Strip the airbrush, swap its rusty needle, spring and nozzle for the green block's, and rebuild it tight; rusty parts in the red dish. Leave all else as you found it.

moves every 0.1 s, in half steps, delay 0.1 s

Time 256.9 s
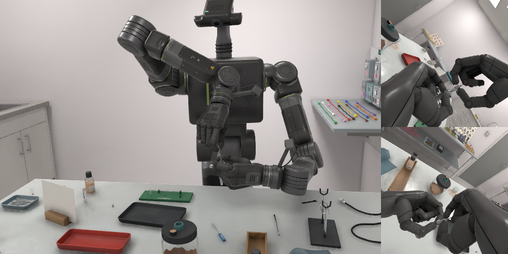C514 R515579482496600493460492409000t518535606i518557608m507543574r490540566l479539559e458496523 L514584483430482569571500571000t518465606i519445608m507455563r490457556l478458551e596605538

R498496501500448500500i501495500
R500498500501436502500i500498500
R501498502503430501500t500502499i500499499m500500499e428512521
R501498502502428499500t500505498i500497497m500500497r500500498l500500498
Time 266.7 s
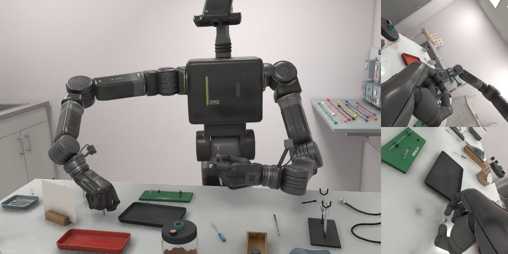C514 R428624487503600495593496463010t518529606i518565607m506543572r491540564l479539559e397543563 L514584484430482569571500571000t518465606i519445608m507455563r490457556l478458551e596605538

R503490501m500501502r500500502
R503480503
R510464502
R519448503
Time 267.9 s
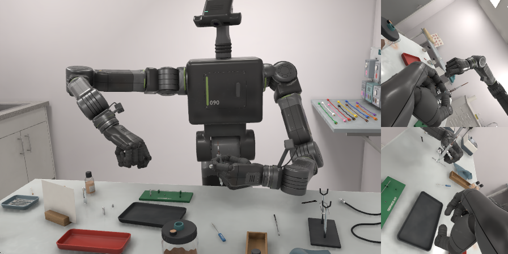C514 R456589485503600496593496463010t518529606i518565607m506544574r491540566l479539559e397532562 L514584484430482569571500571000t518465606i519445608m507455563r490457556l478458551e596605538

R593438498
R593444498502500499500e527462457
R593450498e531460456
R593456498e536460453
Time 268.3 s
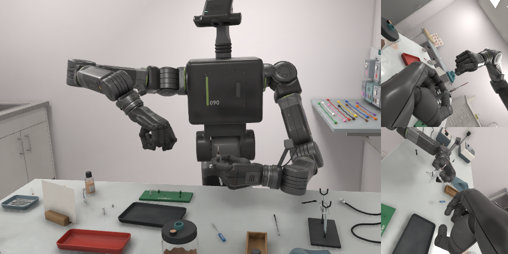C514 R475577484503600497593496463010t518529606i518565607m506544574r491540566l479539559e402525554 L514584484430482569571500571000t518465606i519445608m507455563r490457556l478458551e596605538

R593462498e540464452
R593470498e544466452
R592476496501500497500e549466452
R591482497
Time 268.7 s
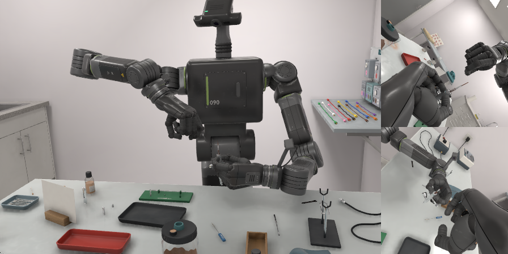C514 R494570483503600497593496463010t518529606i518565607m506544574r491540566l479539559e411517544 L514584484430482569571500571000t518465606i519445608m507455563r490457556l478458551e596605538

R589486498
R582494498
R561504499
R542510501
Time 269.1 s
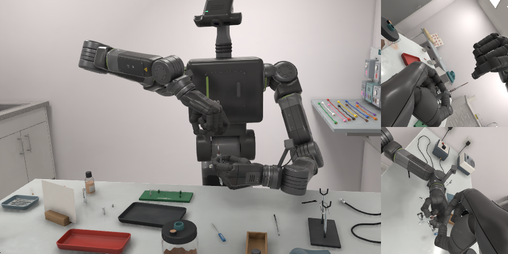C514 R512568482504600498593496463010t518529606i518565607m506544574r491540566l479539559e422511534 L514584484430482569571500571000t518465606i519445608m507455563r490457556l478458551e596605538

R521512502
R507510501
hold
hold
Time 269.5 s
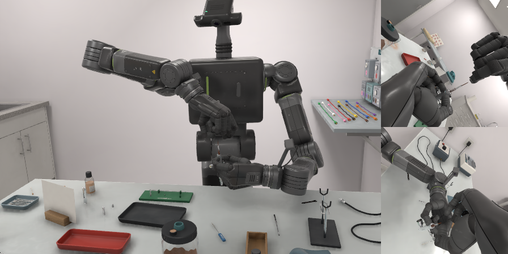C514 R516571482504600498593495463010t518529606i518565607m506544574r491540566l479539559e426511531 L514584484430482569571500571000t518465606i519445608m507455563r490457556l478458551e596605538

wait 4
R502498504
hold
hold
hold
R503500501t500501500
R503502501t500502500i500498500m500500498r499500498l500500499e503494501
R501508502t500501500i500499500m500499500r499500500l500500501
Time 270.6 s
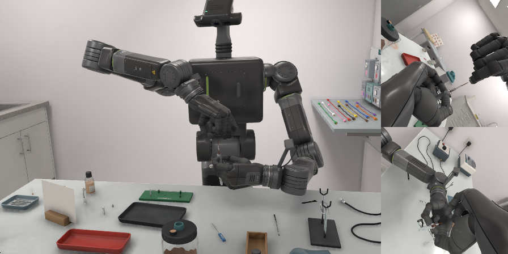C514 R516571482504600497593495463010t518529606i518565607m506544574r491540566l479539559e426511531 L514584484430482569571500571000t518465606i519445608m507455563r490457556l478458551e596605538

R501510502499502498500t500502500i500498500m500500499r500500499l500500499
R501516502t500501500m500500501r500500501l501500501
R499520503497500499500r500501500l501500500
R502524504t500501499i500498499m500500498r500501498l500501498
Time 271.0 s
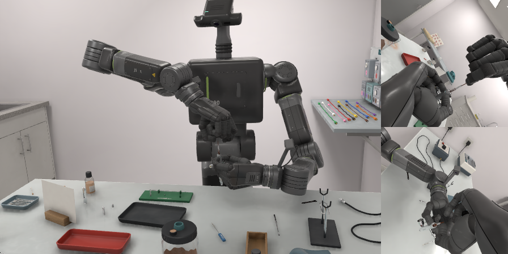C514 R516573482505600497592495462007t518531606i518563608m506543573r490540565l478539559e426511531 L514584484430482569571500571000t518465606i519445608m507455563r490457556l478458551e596605538

R501524502t500499500i500499500m500500501r500500501l500500501
R501524502t500499501r500500501l500500501
R501522502
R502516504
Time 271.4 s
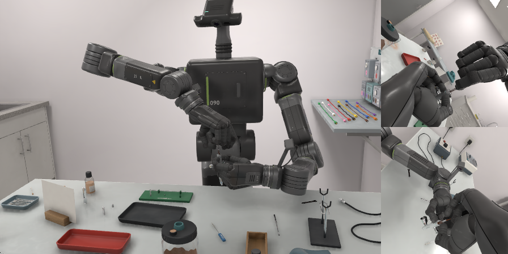C514 R516579482505600496593494463006t518531606i518562607m506543574r490540566l479539559e426514530 L514584484430482569571500571000t518465606i519445608m507455563r490457556l478458551e596605538

R502510504
R501504502
hold
hold
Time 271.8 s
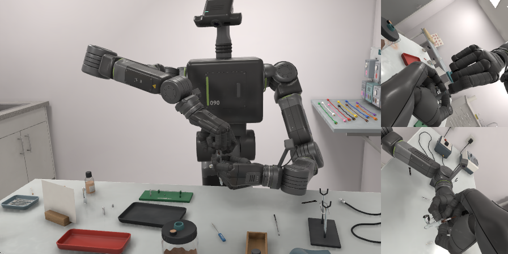C514 R516581482505600496593494463007t518531607i518563608m506543574r490541566l479539560e426515529 L514584484430482569571500571000t518465606i519445608m507455563r490457556l478458551e596605538

hold
Rt500505499i501495500
hold
Rt500505500
Ri500495500
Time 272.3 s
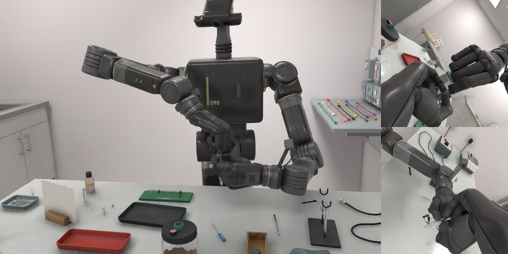C514 R516581482505600496593494463001t518535606i519558608m506543574r490541566l479539560e426515529 L514584484430482569571500571000t518465606i519445608m507455563r490457556l478458551e596605538

Ri500495500
Rt500501500i500495500
Rt500502500i501495500
Rt500498500i500499500
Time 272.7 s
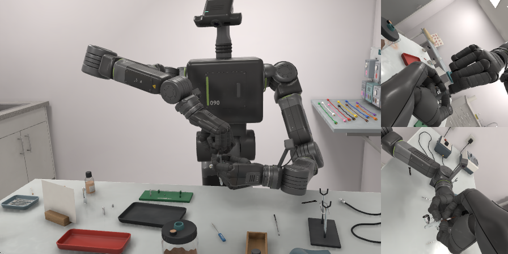C514 R516581482505600496593494463000t518537607i519554608m506543574r490541566l479539560e426515529 L514584484430482569571500571000t518465606i519445608m507455563r490457556l478458551e596605538

Rt500501498i500498498m500500499r500500499l500500499
Rm500500497r500500497l500500497
Rt500503499i501497499
Rm500500497r500500497
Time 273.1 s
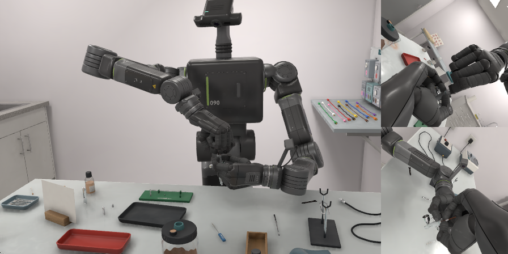C514 R516581482505600496593494463000t518536606i519553607m506543572r490540564l478539558e426515529 L514584484430482569571500571000t518465606i519445608m507455563r490457556l478458551e596605538

Rm500500497r500500497l501501498
Rr500501498
Rm500500498r500501498
hold
hold
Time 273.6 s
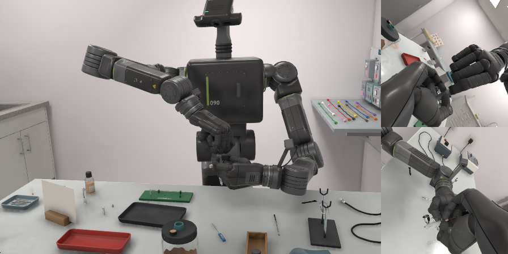C514 R516581482505600496593494463000t517537606i520553608m506543568r490541561l479540555e426515529 L514584484430482569571500571000t518465606i519445608m507455563r490457556l478458551e596605538

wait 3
R501494502
R501490502
R501480502
R502474504499500498500
R502470504e499484507
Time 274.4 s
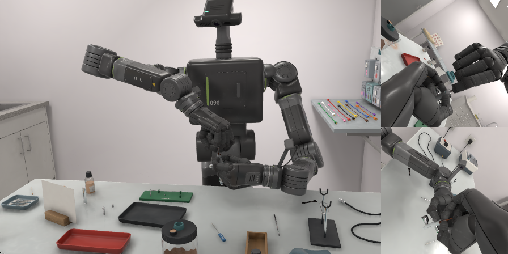C514 R516579482505600496592494462000t517537606i520553608m506543568r490541561l479540555e425514530 L514584484430482569571500571000t518465606i519445608m507455563r490457556l478458551e596605538

R502472504e502488504
R503478501e501492502
R501486502
R501492502
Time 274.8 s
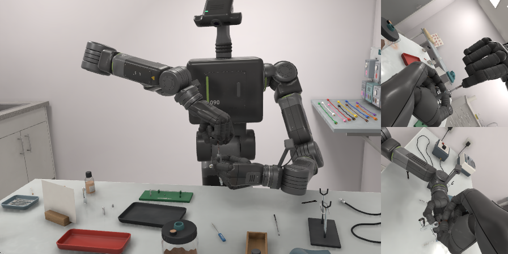C514 R516574482506600496592493463000t517537606i520553608m506543568r490541561l479540555e425512531 L514584484430482569571500571000t518465606i519445608m507455563r490457556l478458551e596605538

hold
hold
R502492504
R502482504
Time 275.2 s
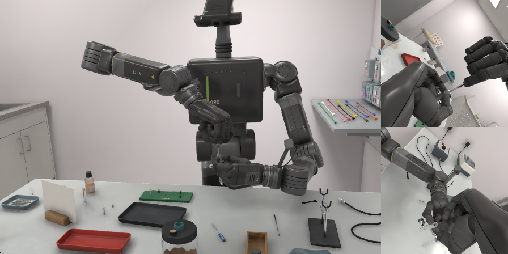C514 R516574482506600496592493463000t517537606i520553608m506543568r490541561l479540555e425512531 L514584484430482569571500571000t518465606i519445608m507455563r490457556l478458551e596604538

R502470504
R501462502
R501466502
R502476504
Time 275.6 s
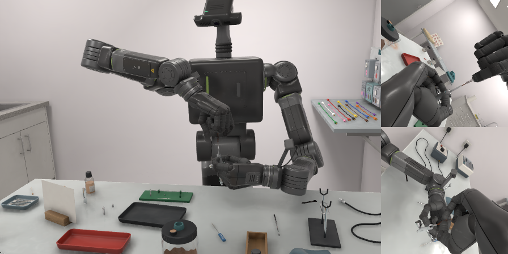C514 R516568482506600496592493463000t517537606i520553608m506543568r490541561l479540555e425511532 L514584484430482569571500571000t518465606i519445608m507455563r490457556l478458551e596604538

hold
R501494502
hold
hold
hold
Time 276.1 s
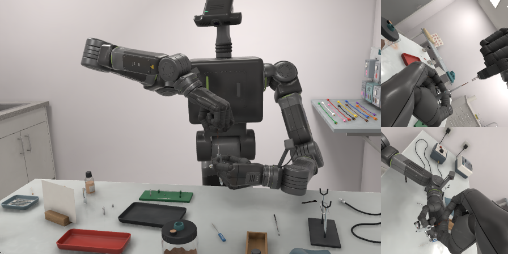C514 R516566482506600496592493463000t517537606i520553608m506543568r490541561l479540555e425510532 L514584484430482569571500571000t518465606i519445608m507455563r490457556l478458551e596604538

R490498498502502499500
R474500492502506499500e489502509
R450502481500510500500e478506519
R429502473500514500500e468512525
R410508466501516502500
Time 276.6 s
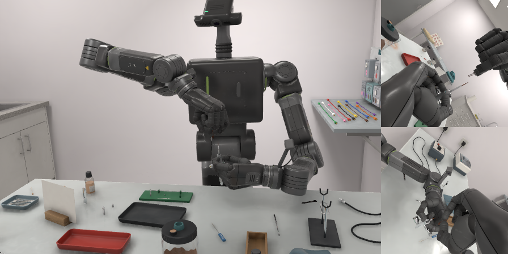C514 R510566480506600497591493459000t517537606i520553608m506543568r490541561l479540555e422510534 L514584484430482569571500571000t518465606i519445608m507455563r490457556l478458551e596605538

R405512463501516502500
R403520460500518500500
R403524460500518500500e469526525
R404532462500518500500e475522522 L501498502500496500500
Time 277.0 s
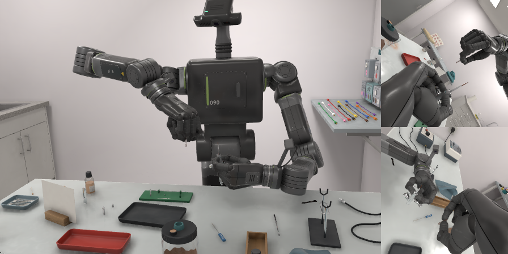C514 R491569472506600497585493448000t517537606i520553608m506543568r490541561l479540555e414516540 L514584484430482569571500571000t518465606i519445608m507455563r490457556l478458551e596605538

R404538462501518502500 L502498504500490500500
R407544463501518502500 L502498504500480500500
R404550462498518501500 L504498505500472500500e523520538
R404558462498518501500 L504498505500468500500
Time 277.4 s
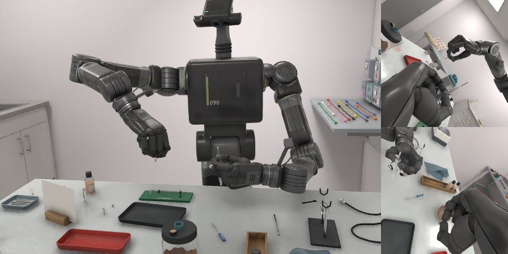C514 R470577463505600497578494438000t517537606i520553608m506543568r490541561l479540555e409522544 L513584483425482564565500576000t518465606i519445608m507455563r490457556l478458551e597607541

R403566460500518500500 L504498505501466502500
R406574461501518502500e499536494 L503498503501464502500
R407580463501518502500e502540490 L503498503502464499500
R417580465498516501500e507546486 L504498505502466499500
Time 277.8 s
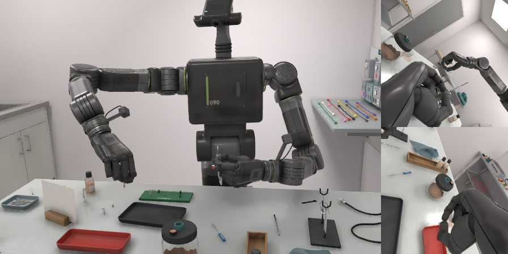C514 R450591455505600496569494428000t517537606i520553608m506543568r490541561l479540555e407530545 L513584483412482544545500589000t518465606i519445608m507455563r490457556l478458551e602612551

R431576472498514501500e509544481 L502496505501468502500
R455568483498510501500 L502500504501476502500
R476550491498506501500t501503499i500497498 L503496503500486500500
R492532497 L503498503500494500500
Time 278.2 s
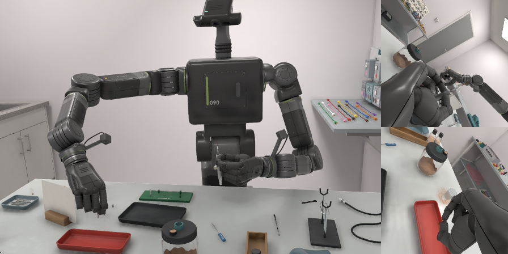C514 R435608448504600496562494422000t517537606i520553608m506543568r490541561l479540555e408539541 L513584483405482524524499597000t518465606i519446608m507455563r490457556l478458551e604615559

R500516500 L503498503
R503506501
hold
hold
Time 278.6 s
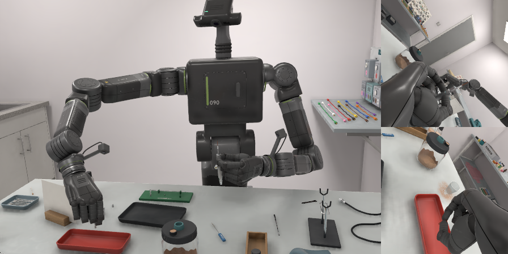C514 R433613448504600495561494421000t518537606i519553608m506543568r490541561l479540555e409542541 L513584483404482521522498598000t518465606i519446608m507455563r490457556l478458551e604615560

hold
hold
hold
L504498500
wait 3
R502500504
R502506504
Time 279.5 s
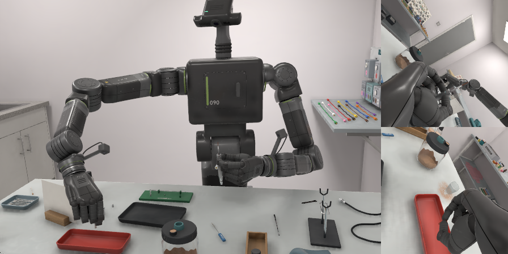C514 R433613448504600495561494421000t518537606i519553608m506543568r490541561l479540555e409542541 L513584482404482521522498598000t518465606i519446608m507455563r490457556l478458551e604615560

R503516503
R503524503
R502528504
R502528504
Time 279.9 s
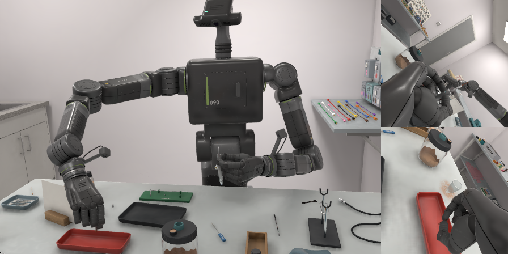C514 R434617448504600495561494421000t518537606i519553608m506543568r490541561l479540555e410544540 L513584482404482521522498598000t518465606i519446608m507455563r490457556l478458551e604615560

R501522502
R501516502
R503508503
R503504503
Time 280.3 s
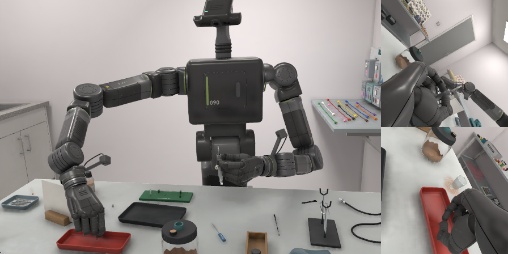C514 R433622448504600495561494421000t518537606i519553608m506543568r490541561l479540555e410547540 L513584482404482521522498598000t518465606i519446608m507455563r490457556l478458551e604615560

hold
hold
hold
Rt500501499i500499499
Rt501500500i500499500
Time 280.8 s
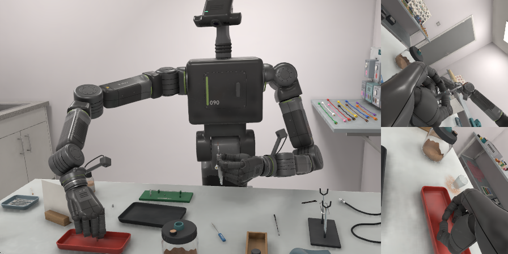C514 R433623448504600495561494421000t518537606i519553608m506543568r490541561l479540555e410548540 L513584482404482521522498598000t518465606i519446608m507455563r490457556l478458551e605615560

Rt500499500i500501500
Rt500498500i500502500
Rt500498500i500503500
Rt500497501i500503500
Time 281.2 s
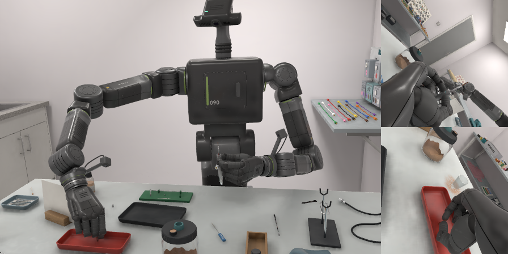C514 R433623448504600495561494421000t518536607i519554608m506543568r490541561l479540555e410548540 L513584482404482521522498598000t518465606i519446608m507455563r490457556l478458551e604615560

Rt500495501i499507500m500500502r500500502l500500502
Rt500498500m500499503r500499503
Rm500500505
Rm500500502r500499503l500500502
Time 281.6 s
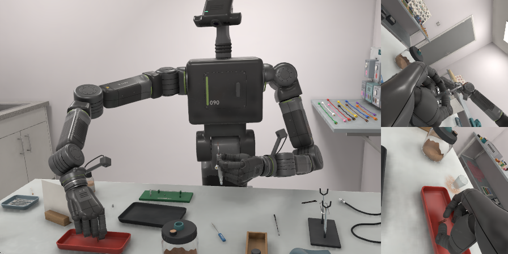C514 R433623448504600495561494421005t518532607i518560608m506543570r490541563l479540557e410548540 L513584482404482521522498598000t518465606i519446608m507455563r490457556l478458551e604615560

Rm500500502
Rm500501502r500500502
R502492504l500499501
R502486504
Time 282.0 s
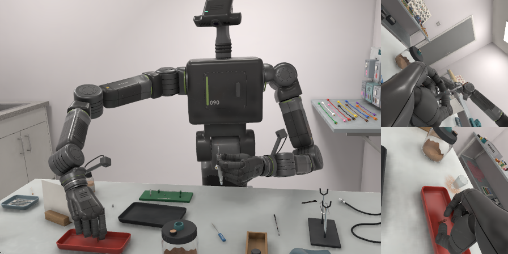C514 R433623448504600495561494421005t518532607i518562608m506543574r490540566l479540559e410548540 L513584482404482521522498598000t518465606i519446608m507455563r490457556l478458551e604615560

R503474503498498501500e496482502
R505460502496498502500
R509444505489494505500
R516436512477488508500
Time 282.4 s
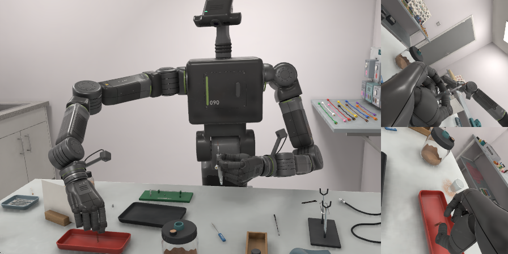C514 R434617448503600493562493422006t518532607i518562608m506544574r490540566l478539559e409545540 L513584482404482521522498598000t518465606i519446608m507455563r490457556l478458551e604615560

R526430519468482512500
R537428525462478513500
R545432528460476513500e470480551
R553436531458474514500e474482549
